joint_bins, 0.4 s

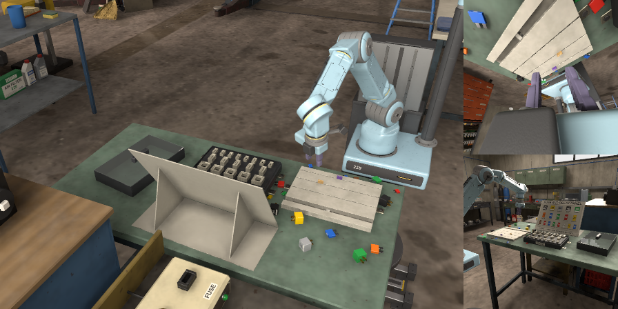R joints 30 35 24 80 -38 95 -4, 570 -134 173, -19 10 -98, -50 -86 1, 36. Torso joints 489. Base. Camera 1688 81 941, -76 -34 -56, -41 91 -1

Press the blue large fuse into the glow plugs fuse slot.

101 164 121 86 130 140 157 127 128 128 128 128
